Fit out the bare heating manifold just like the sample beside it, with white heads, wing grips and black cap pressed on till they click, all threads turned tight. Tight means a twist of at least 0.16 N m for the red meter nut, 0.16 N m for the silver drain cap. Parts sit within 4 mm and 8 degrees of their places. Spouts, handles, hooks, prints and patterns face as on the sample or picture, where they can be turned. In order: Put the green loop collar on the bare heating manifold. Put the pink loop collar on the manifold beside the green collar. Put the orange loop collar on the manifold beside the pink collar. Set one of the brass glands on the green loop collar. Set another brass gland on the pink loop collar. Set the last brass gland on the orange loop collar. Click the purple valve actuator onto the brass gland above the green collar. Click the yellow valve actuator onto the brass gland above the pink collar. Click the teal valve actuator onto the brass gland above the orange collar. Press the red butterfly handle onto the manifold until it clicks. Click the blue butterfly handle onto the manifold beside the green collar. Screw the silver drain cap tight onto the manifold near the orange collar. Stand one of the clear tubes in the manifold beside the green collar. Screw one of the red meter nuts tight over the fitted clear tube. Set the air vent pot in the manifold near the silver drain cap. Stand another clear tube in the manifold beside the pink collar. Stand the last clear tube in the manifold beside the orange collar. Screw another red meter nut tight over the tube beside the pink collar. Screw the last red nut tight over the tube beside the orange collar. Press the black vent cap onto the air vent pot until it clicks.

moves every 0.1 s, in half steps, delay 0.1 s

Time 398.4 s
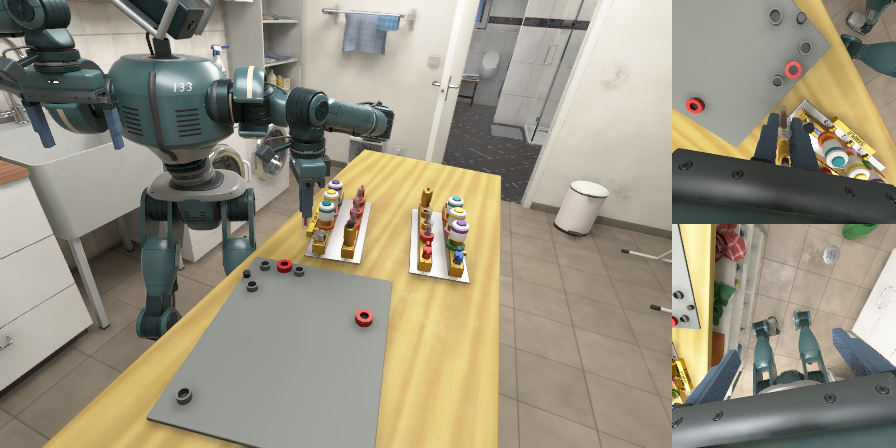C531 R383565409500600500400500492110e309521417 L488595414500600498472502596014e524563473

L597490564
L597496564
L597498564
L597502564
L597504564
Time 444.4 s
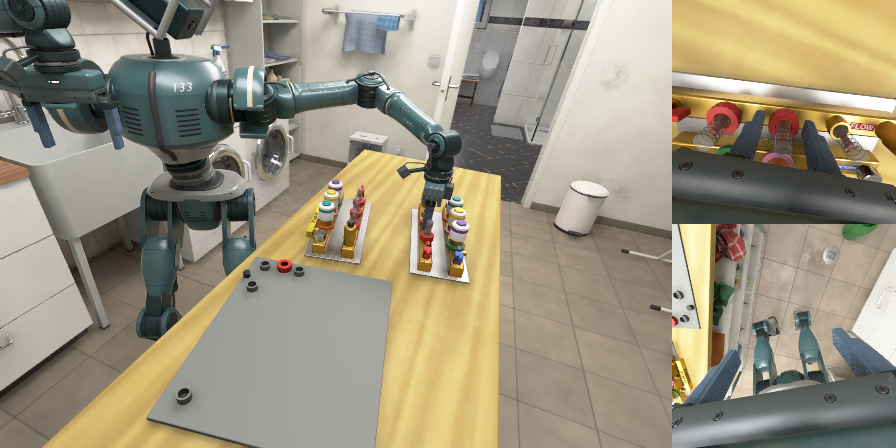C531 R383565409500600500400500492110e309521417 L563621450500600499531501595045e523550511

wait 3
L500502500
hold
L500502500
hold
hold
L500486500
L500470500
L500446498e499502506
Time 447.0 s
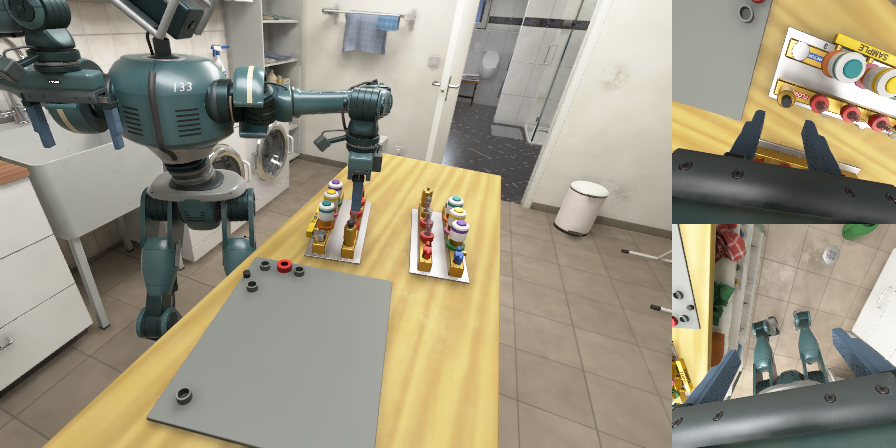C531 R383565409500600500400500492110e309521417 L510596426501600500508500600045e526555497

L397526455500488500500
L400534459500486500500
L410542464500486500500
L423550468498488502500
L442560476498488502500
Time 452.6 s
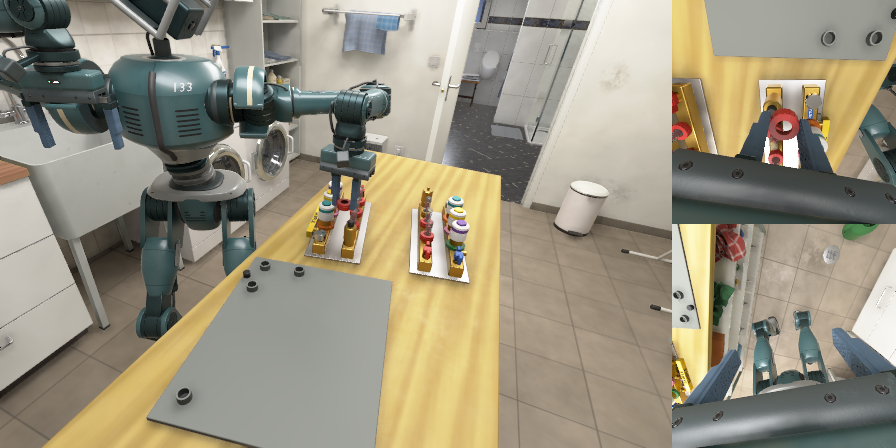C531 R382565409500600500400500492110e309521417 L507597427500600499407501537032e526555499

L539496523500468500500
L539496523500466500500
L542498525500466500500e492490533
L539498523500468500500e492492531
L539498523500468500500e492490529
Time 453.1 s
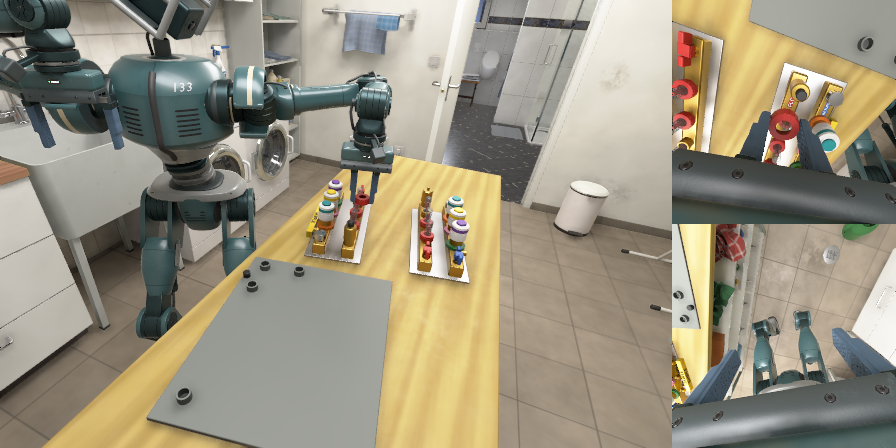C531 R382565409500600500400500492110e309521417 L518597433500600499400500508032e524551507

L539498523500466500500e492490527
L539498523500466498500
L540498525500468498500
L540498525502468500500
L540500525500466500500
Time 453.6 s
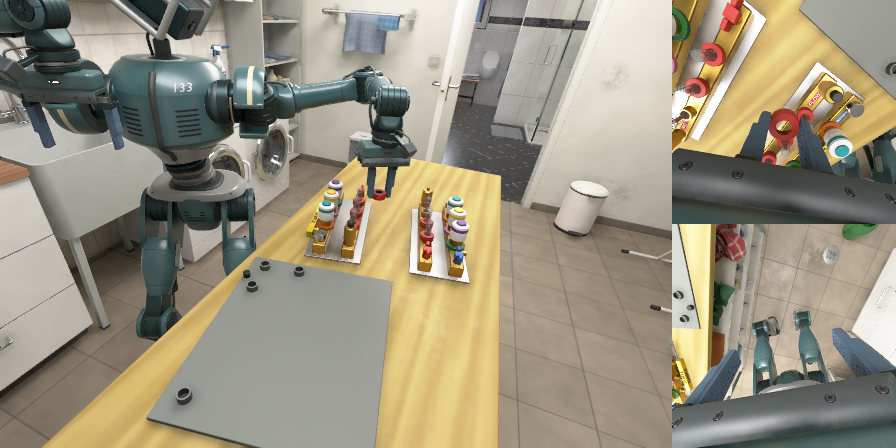C531 R382565409500600500400500492110e309522417 L528596440500600499402500478032e522548514

L540500525500466500500
L540500525500468500500
L540500525500468500500
L538502525500468500500
L538502527500466500500
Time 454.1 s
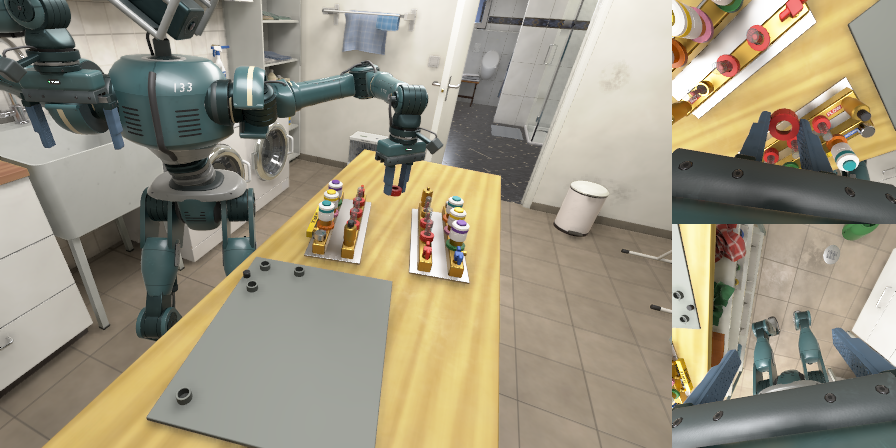C531 R383565409500600500400500492110e309522417 L538596446500600499413499450032e520545518

L538502525500466500500e495500511
L538502525502466498500
L538502527502466498500
L538504527500468500500
L538504525500468500500
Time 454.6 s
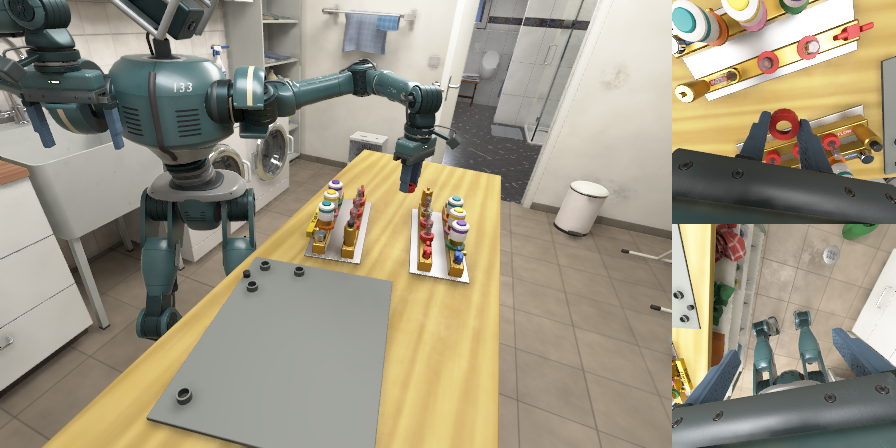C531 R383565409500600500400500492110e309521417 L548597453501600499433500426032e518544521

L538506525500468500500
L538506527500466500500
L538506527500466500500
L538508527500466498500
L536512525500468498500
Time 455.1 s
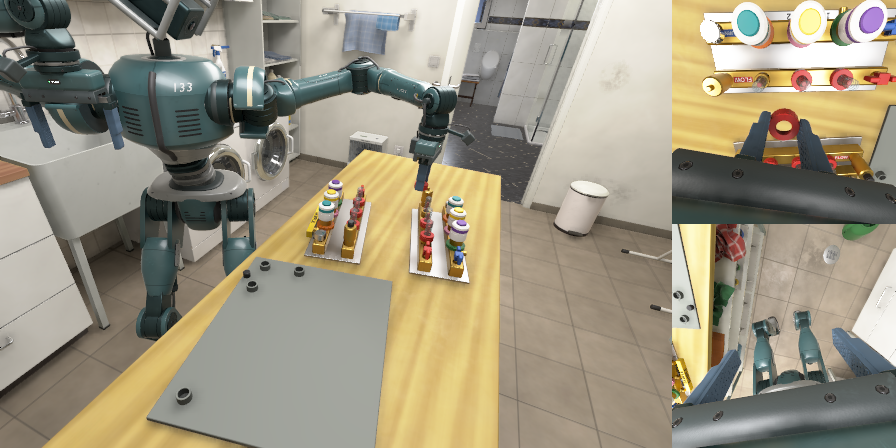C531 R382565409500600500400500492110e309522417 L558598460500600499458499409032e517543523

L536512525500468500500e502506500
L533518522500468500500e504510497
L529524518500468500500
L516526512502478500500
L505522505502488500500
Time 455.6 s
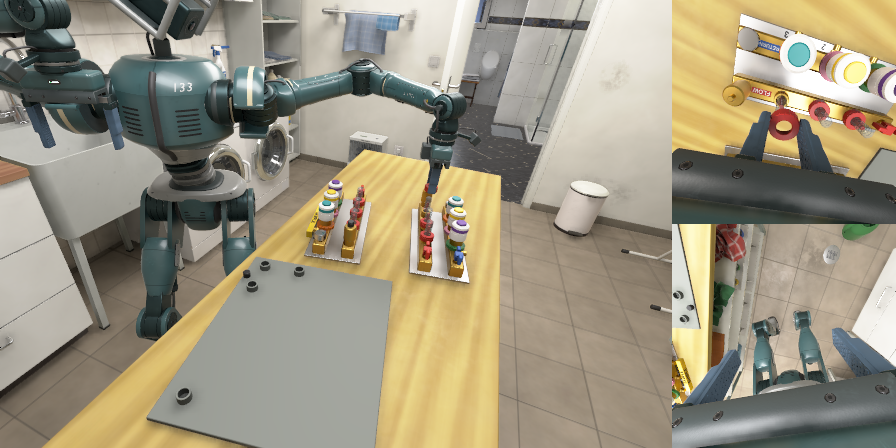C531 R383565409500600500400500492110e309522417 L567603466500600499486499401032e517544522

L500514502
L500504500500498500500
L500500500
hold
hold
L500504500
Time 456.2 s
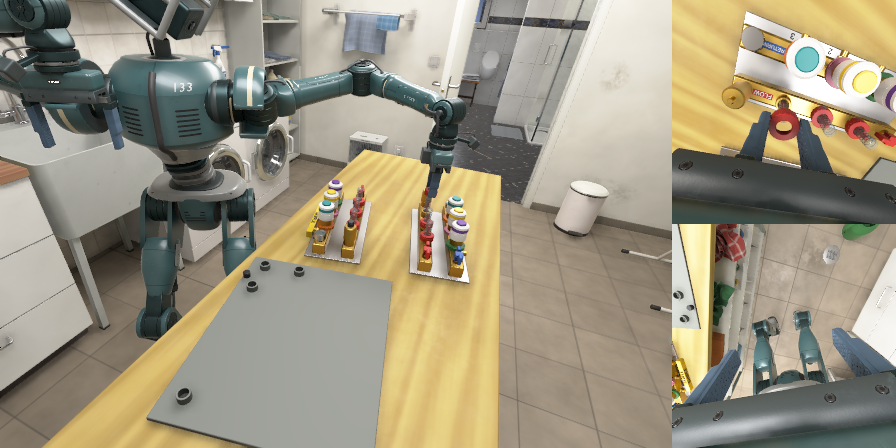C531 R382565409500600500400500492110e309521417 L567605466500600499489499401032e518544522

L500508502
L500510500
L500512500
L498512500
L498512500
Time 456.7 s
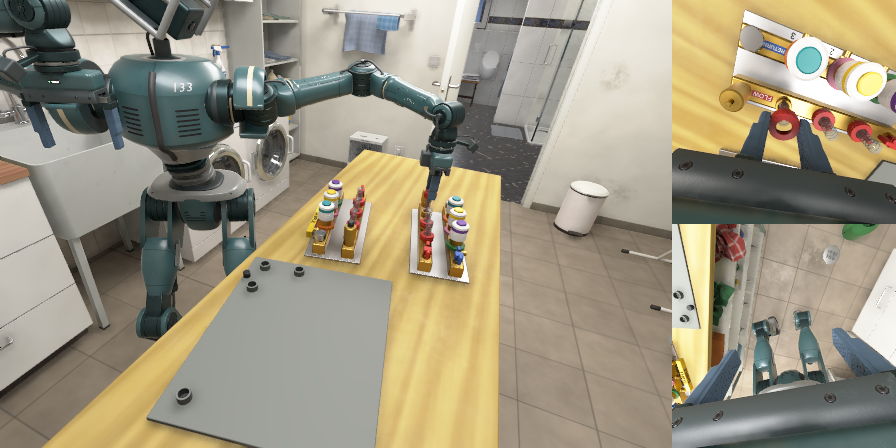C531 R383565409500600500400500492110e309521417 L567608466500600499489499401032e518544522

L500510500
L500510500
L500512500
L500512500
L500512500
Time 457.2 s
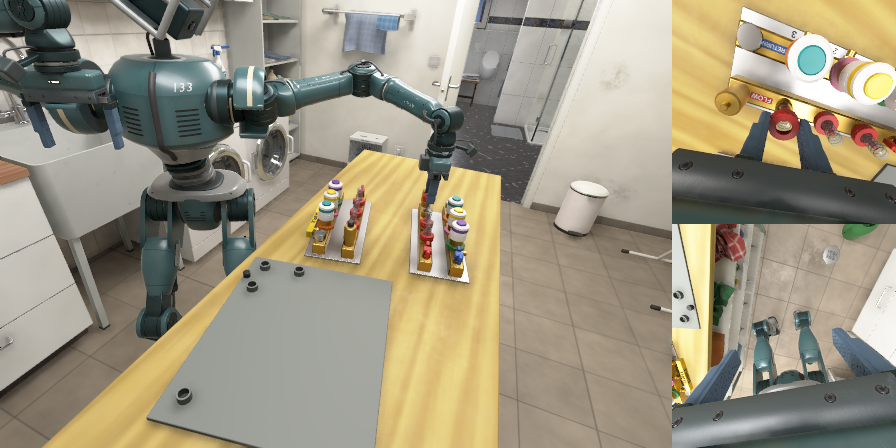C531 R383565409500600500400500492110e309521417 L567611466500600499489499401032e518545522

L500510500
L500510500
L500512500
L500512500
L500512500
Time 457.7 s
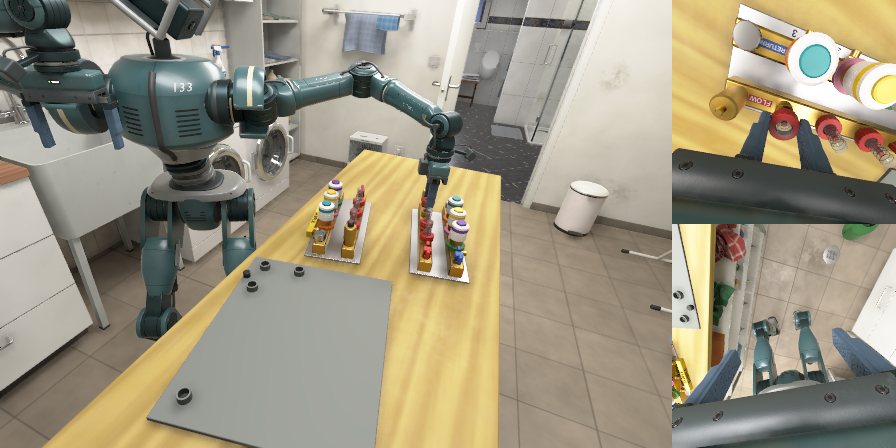C531 R383565409500600500400500492110e309521417 L567614466500600499489499401032e518545521

L500510500
L500510500
L500512500
L500512498
L500512498
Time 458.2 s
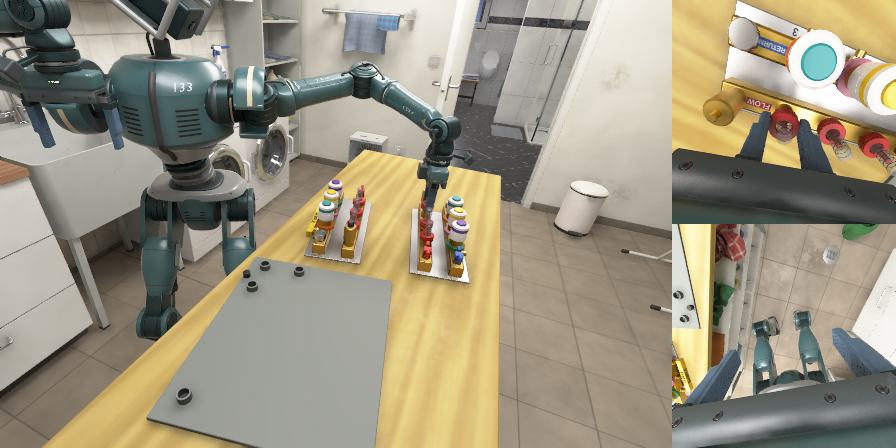C531 R383565409500600500400500492110e309521417 L567617466500600499489499401032e518545521

L500510500
L500510502
L500510500
L500512500
L500510500
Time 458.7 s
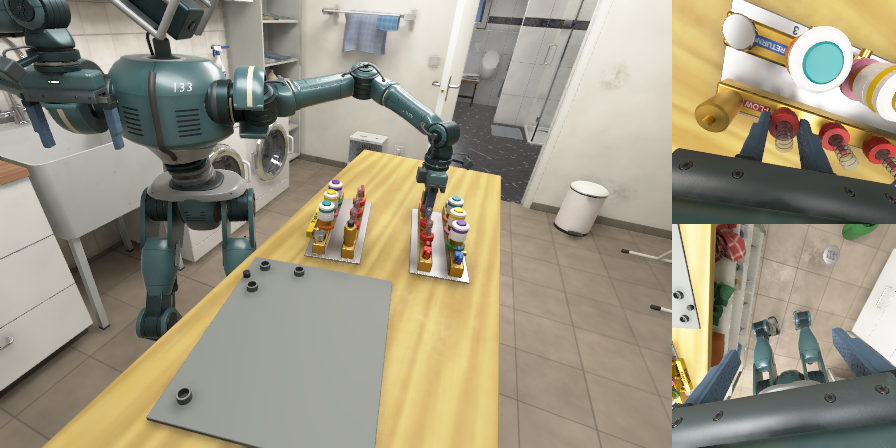C531 R383565409500600500400500492110e309521417 L567620466500600499489499401032e519546520

hold
L502502500
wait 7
L502502498500508498500
L502502498500544500500
L502502498500584500500
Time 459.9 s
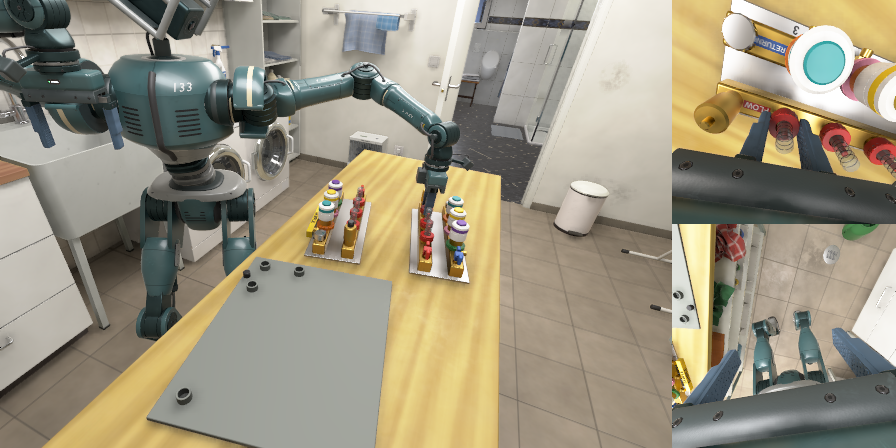C531 R382565409500600500400500492110e309521417 L567620466500600499488499401032e519546520

L502502498500606500500
L502502498500610500500e501512504
L502502498500612500500
L502502498498612500500
L500502498498612500500
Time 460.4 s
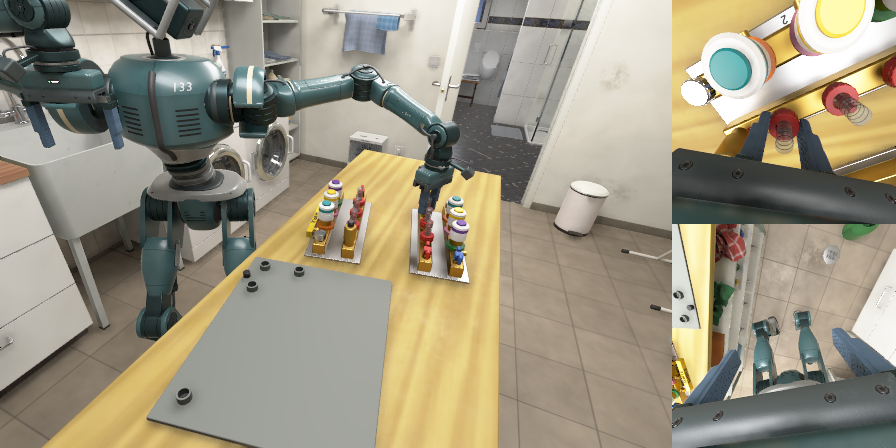C531 R382565409500600500400500492110e309521417 L567620466500600499416500445032e519547521

L500502498500612500500e500508502
L500502498500612500500
L500502498500610500500
L500502498500610500500e500508502
L500502498500610502500
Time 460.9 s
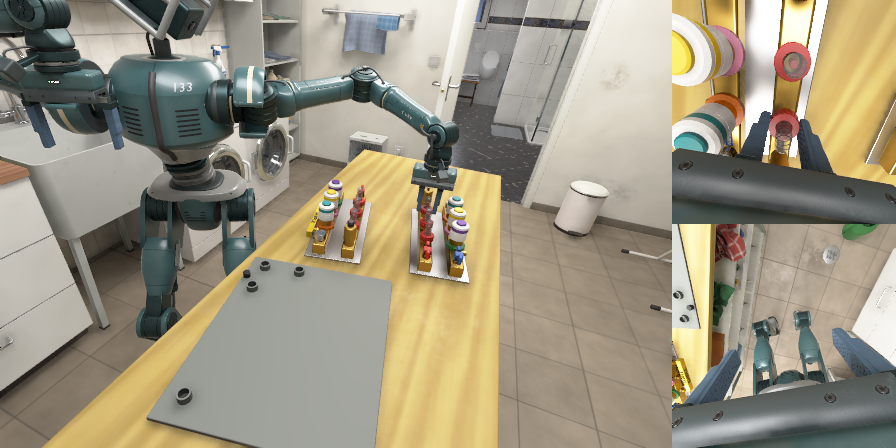C531 R382565409500600500400500492110e309522417 L567620466501600499409501541032e519548521

L500502498500610502500
L500502498500610500500
L500502498500610500500e502508500
L500502498502610500500
L500502498502610500500
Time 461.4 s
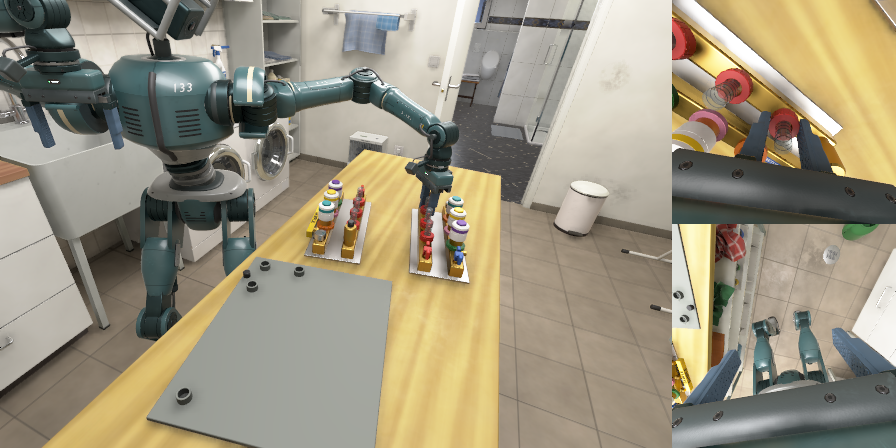C531 R382565409500600500400500492110e309522417 L567620466501600499484502599032e519550522

L500502498502602500500e502510500
L500502498502566500500
L500502498502528500500
hold
hold
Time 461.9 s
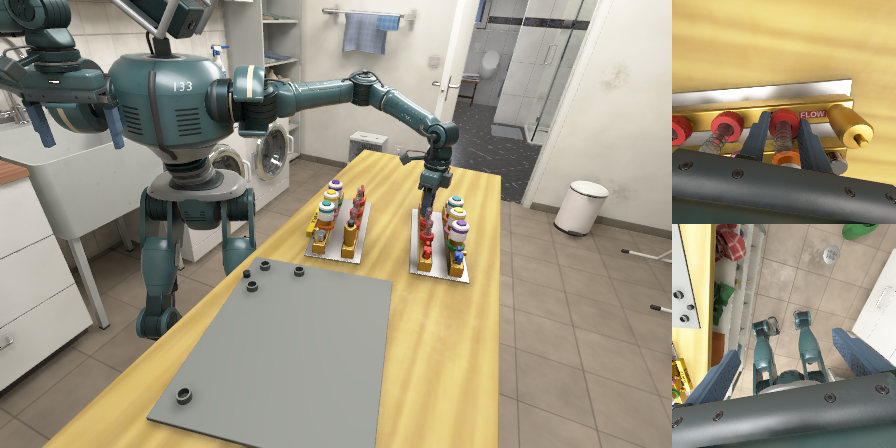C531 R383565409500600500400500492110e309521417 L567620466500600498551501586032e519551522

L500500500500500500500
hold
hold
hold
L500500500500500500511
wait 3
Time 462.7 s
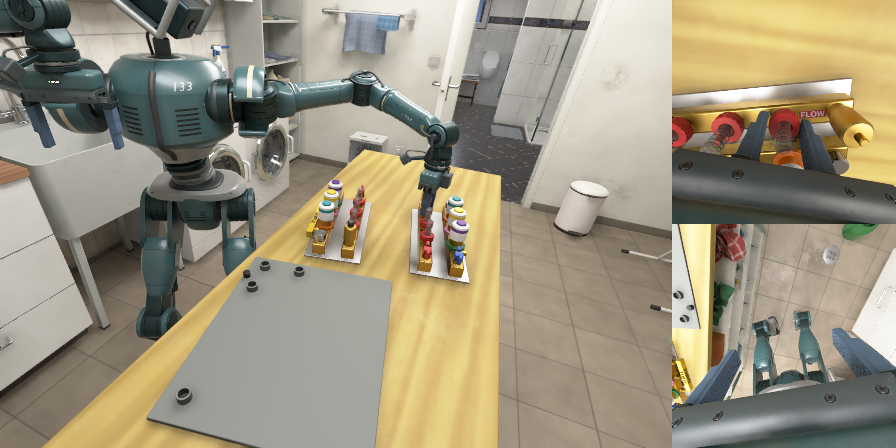C531 R382565409500600500400500492110e309521417 L567620466500600498551501586041e519551522

L500500500500496500500
L500500500500462500500
L500502500500420500500
L500502500500396500500
L500500498500392500500e502502498
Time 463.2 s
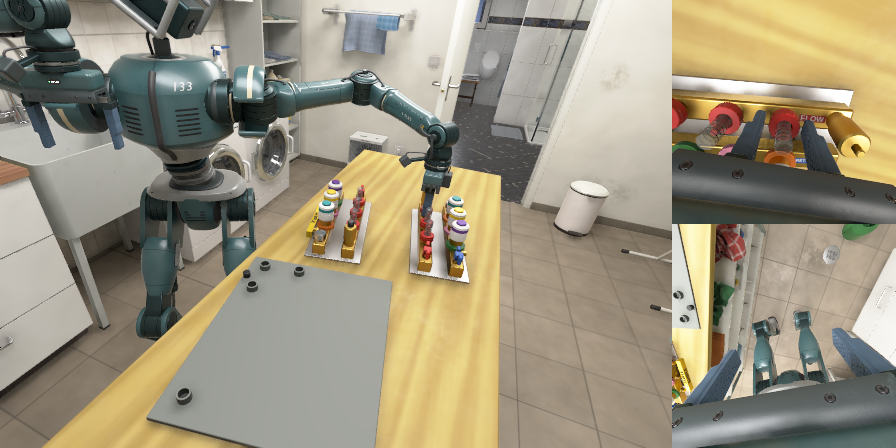C531 R383565409500600500400500492110e309521417 L567620466500600499526501597043e519550522

L500500498500390500500
L500500500500390500500
L500500502500390500500
L500498500500390500500e500500500
L500500500500390500500
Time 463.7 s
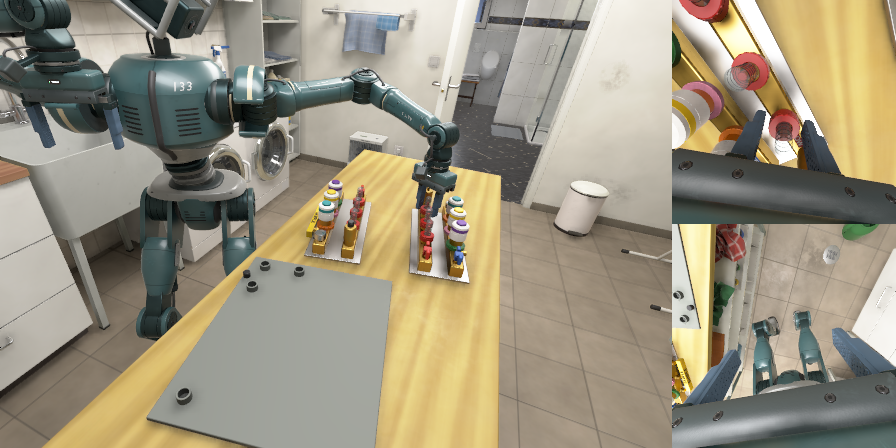C531 R383565409500600500400500492110e309521417 L567620466500600499434501575043e519549521

L500502500500390500500
L500500500500390500500
L500500500500390498500
L500500500500390500500e500500500
L500500500500390500500
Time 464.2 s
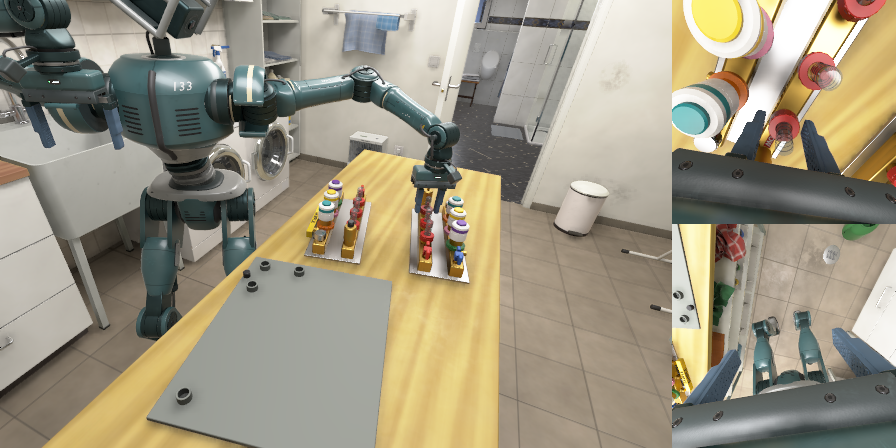C531 R382565409500600500400500492110e309521417 L567620466500600499401500486043e519548521

L500500500500390500500
L500500500500390500500
L500500500500390498500e500498500
L500500500500390498500
L500500500500390500500
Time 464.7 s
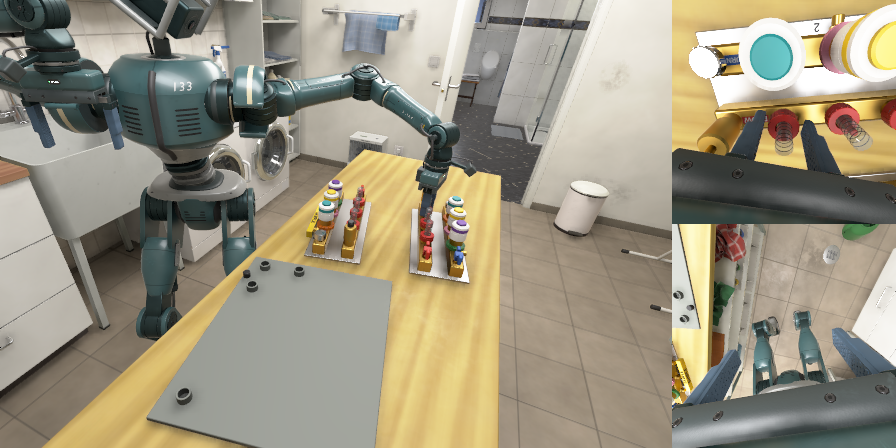C531 R382565409500600500400500492110e309521417 L567620466500600499458499409043e519547521

L500500500500390500500
L500500500500390500500
L500500500500390500500e500496498
L500500502500390500500
L500500500500390500500
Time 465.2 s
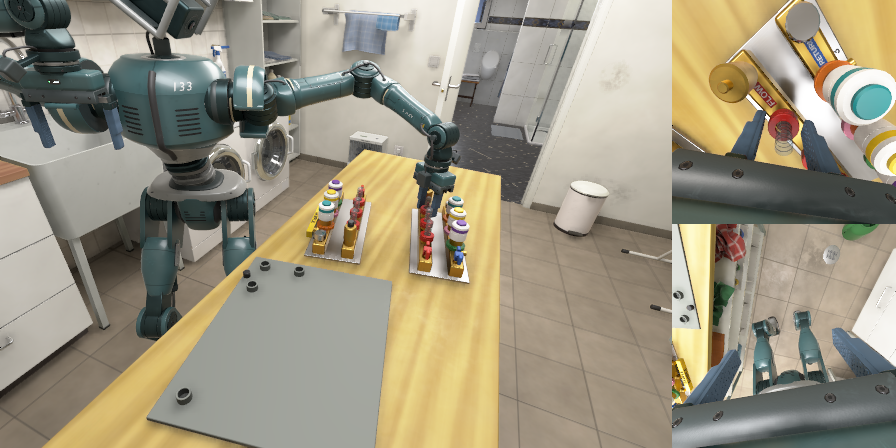C531 R382565409500600500400500492110e309521417 L567620466500600499545499411043e519545520

L500500500500390500500
L500500500500394500500e500496498
L500500500500426500500
L500500500500468500500
hold
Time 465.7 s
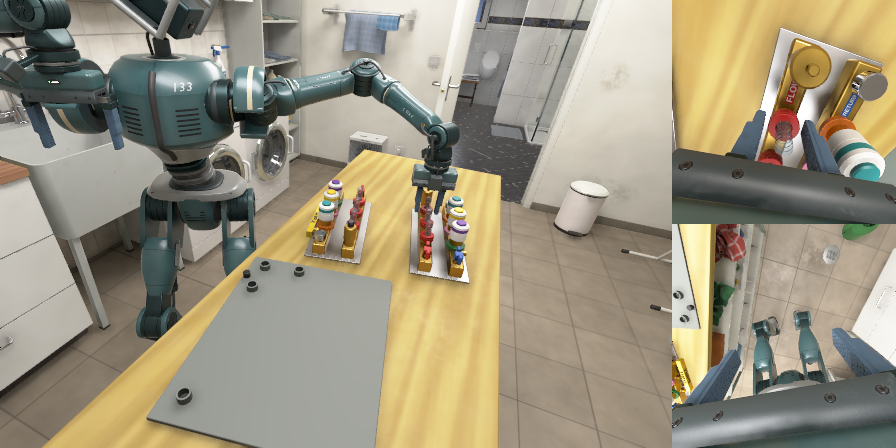C531 R382565409500600500400500492110e309521417 L567620466500600499599500489043e519543519

L500500500500500500460
L500500500500500500460
L500500500500500500460
hold
L500500500500504500500
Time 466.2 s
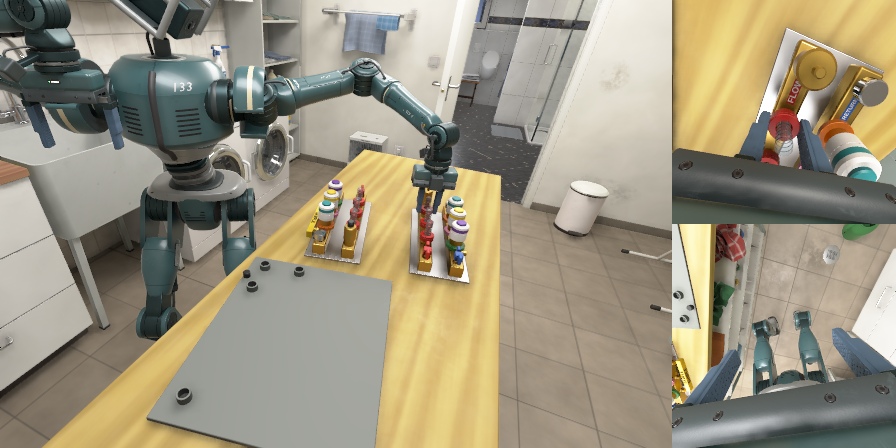C531 R382565409500600500400500492110e309521417 L567620466500600499600500492033e519543519

L500500500500536500500
L500500500500578500500
L500500500500602500500e501508504
L500500500500608500500
L500500500500610500500
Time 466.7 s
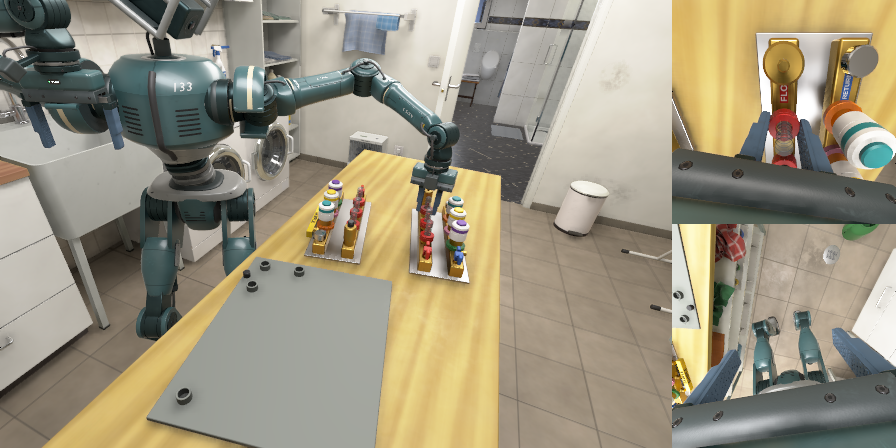C531 R383565409500600500400500492110e309521417 L567620466500600499586499449033e519544519

L500500500500612500500e501510504
L500500500500610500500
L500500500500610500500
L500500500500610500500e502512502
L502500500500612500500
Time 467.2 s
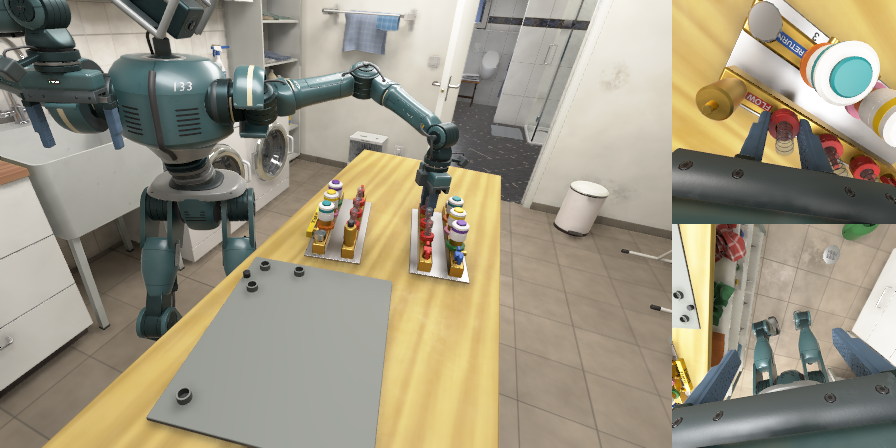C531 R383565409500600500400500492110e309521417 L567620466501600499504499400033e519545520

L502500498500612500500
L500500498500610500500
L500500498500610500500e500508502
L500500498500612500500
L500500498500610500500
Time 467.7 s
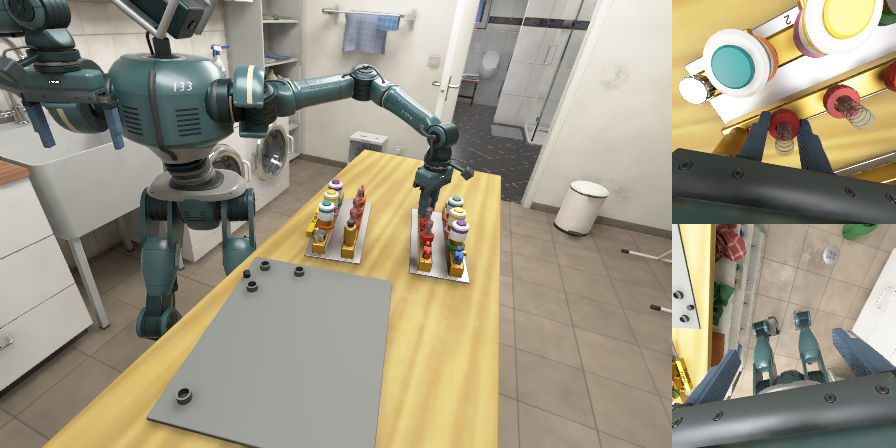C531 R383565409500600500400500492110e309521417 L567620466501600499418500442033e519547521

L500500498500610500500
L500500498502610500500e502510500
L500500498502610500500
L500500498500612500500
L500500498500612500500
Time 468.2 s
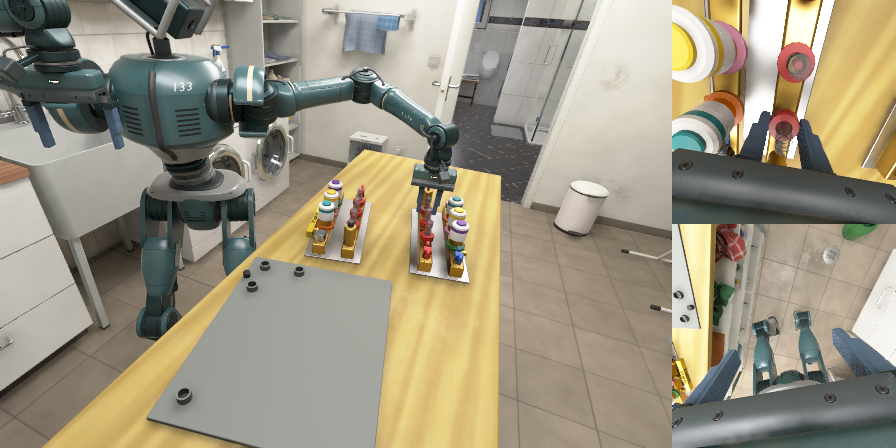C531 R383565409500600500400500492110e309521417 L567620466500600499407501537033e519549521

L500500498500610500500e500508502
L500500498500610500500
L500500498500612500500
L500500498500610500500e500508502
L500498498500610500500
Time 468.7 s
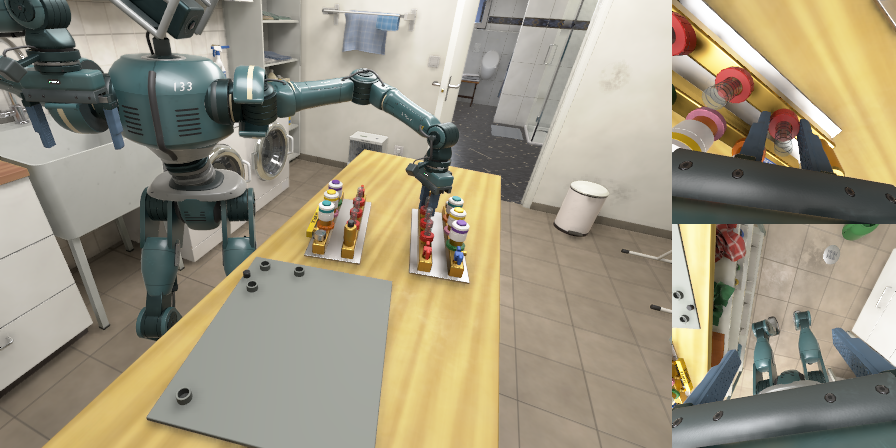C531 R383565409500600500400500492110e309521417 L567621466501600499481501598033e519550522

L500498498500608500500
L500498498500576500500
L500498498500534500500
hold
hold
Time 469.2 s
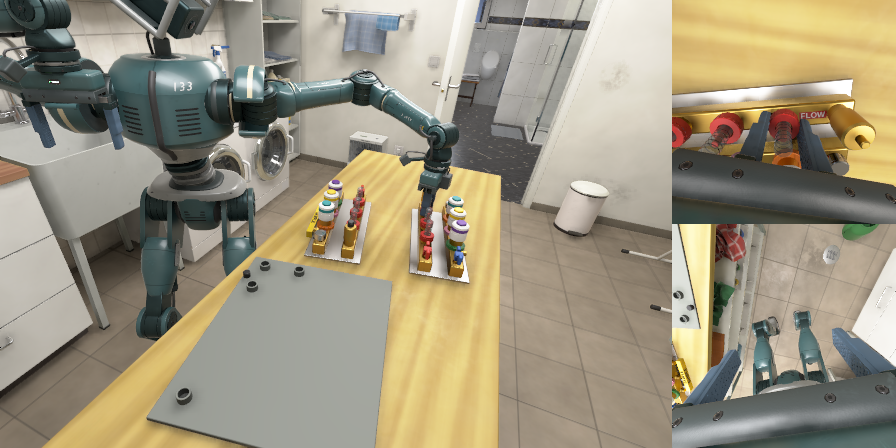C531 R383565409500600500400500492110e309521417 L567621466500600498551501586033e519551522

L500498498500498500510
hold
hold
hold
L500502502502498500500
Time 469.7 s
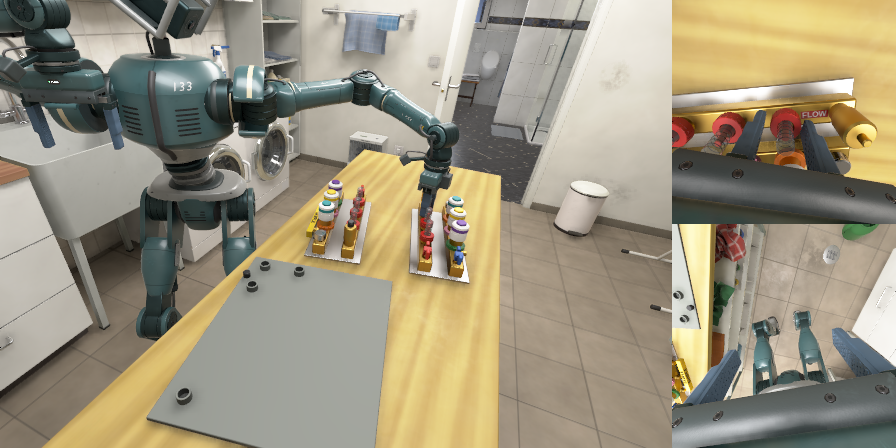C531 R382565409500600500400500492110e309521417 L567620466500600498551501586043e519551522

L500500502502464500500
L500500500500422500500e500500500
L500500500498396500500
L500500500500390500500
L500500500500390500500e500500500
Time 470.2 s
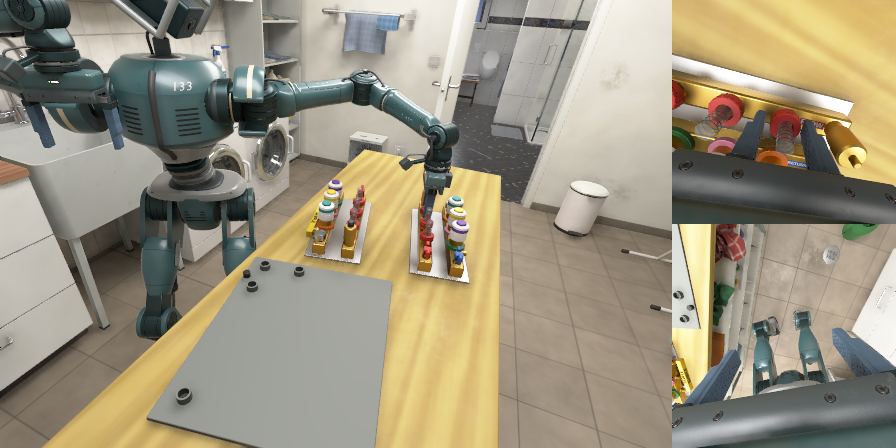C531 R383565409500600500400500492110e309521417 L567620466500600499508501600043e519550522

L500500500500390500500
L500500500500390500500
L500500500500390500500
L500500498498390500500e500500500
L500500500500390498500
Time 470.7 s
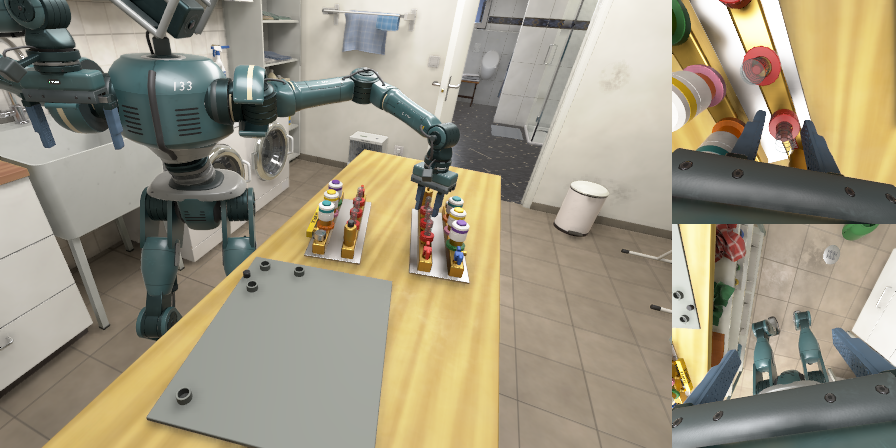C531 R383565409500600500400500492110e309521416 L567620466500600499421501561043e519549521

L500500502500390500500
L500500502500390500500
L500500500500390500500e500494498
L500500500500390500500
L500500500500390500500e500498500
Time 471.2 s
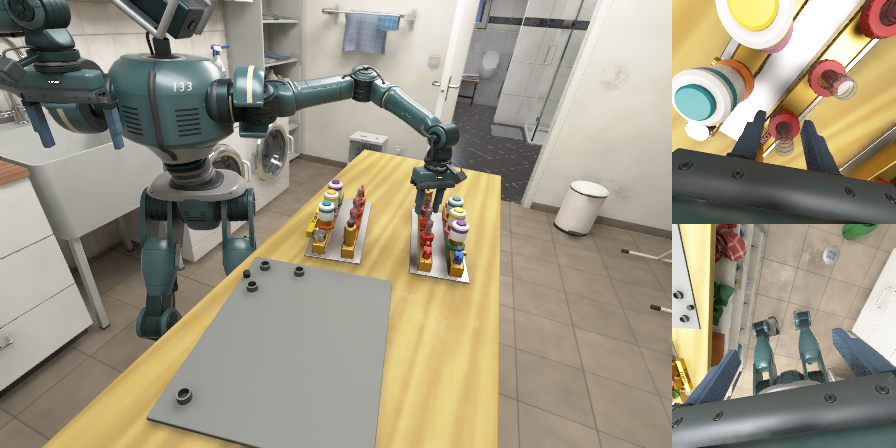C531 R382565409500600500400500492110e309521417 L567620466500600499406500467043e519548521

L502500500500390500500
L500500500500388500500
L500500500500388500500e500496498
L500500500500390500500
L500500500500390500500
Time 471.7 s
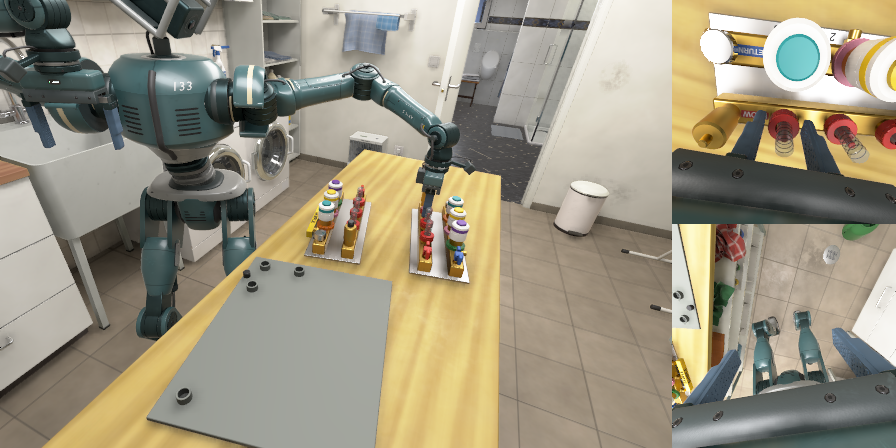C531 R382565409500600500400500492110e309521417 L567620466500600499477499403043e519546520

L500500502500390500500
L500500500500390500500e500498500
L500500500500390500500
L500500500500390500500
L500500500502390500500
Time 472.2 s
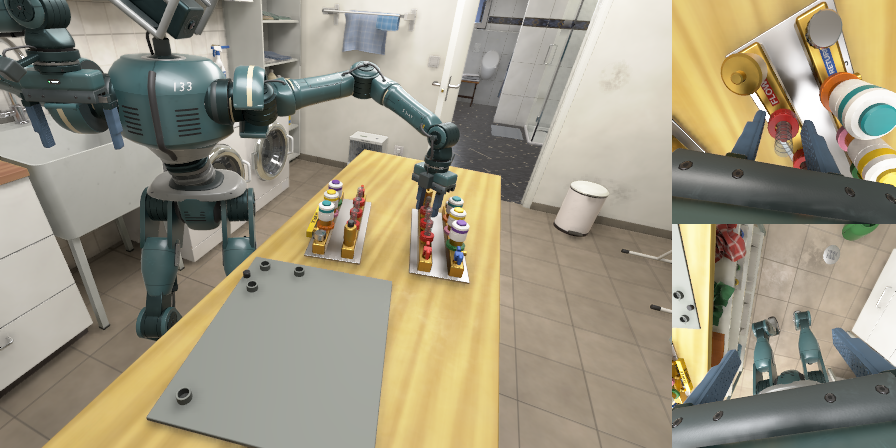C531 R383565409500600500400500492110e309521417 L567620466500600498569499428043e519545520

L500500500500392500500e501496496
L500500498500426500500
L500500500500468500500
hold
L500500500500500500460
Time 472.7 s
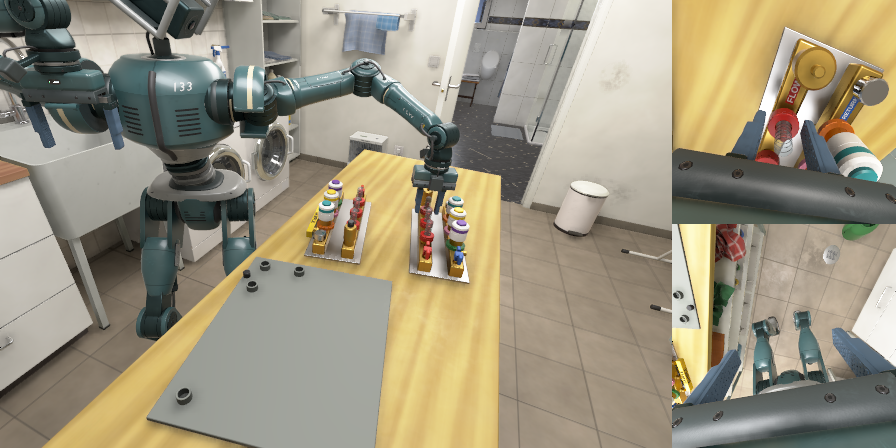C531 R383565409500600500400500492110e309521417 L567620466500600499600500492043e519543519

L500500500500500500460
L500500500500500500460
hold
L500500500500504500500
L500500500500536500500
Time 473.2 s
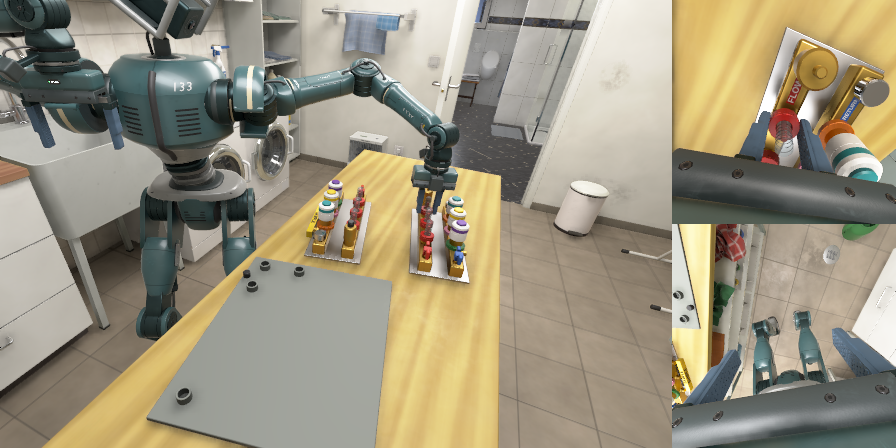C531 R382565409500600500400500492110e309521417 L567620466500600499600500492033e519543519

L500500500500578500500
L500500500500604500500
L500500500500610500500e501514506
L502500500500610500500
L502500500500610500500
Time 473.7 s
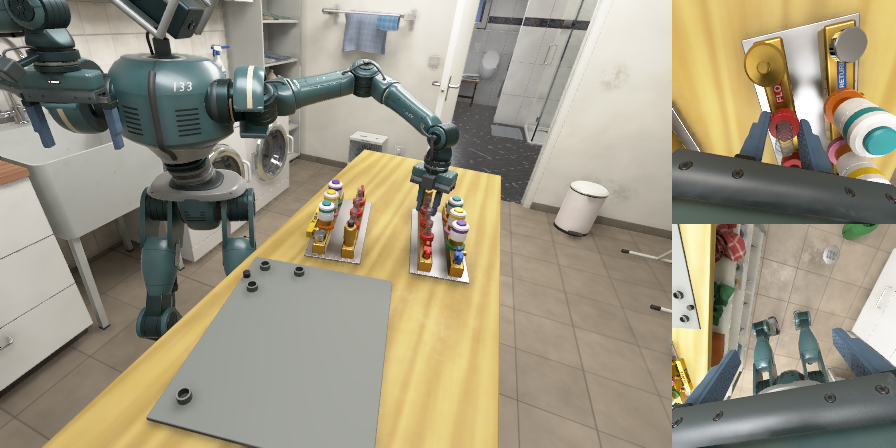C531 R382565409500600500400500492110e309521417 L567621466500600499574499432033e519544520

L502500500500610500500
L502500500500610500500
L502500500500610500500e501512504
L502500500500612500500
L502500498500610500500
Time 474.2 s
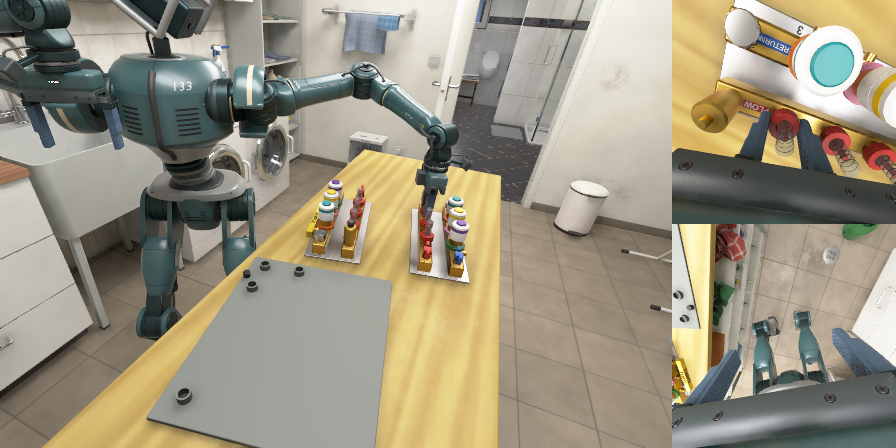C531 R382565409500600500400500492110e309521417 L567621466500600499484499401033e519546521

L502500498500610500500
L502500498500610500500e500510502
L502500498500610500500
L502500498500612500500
L502500498500610500500
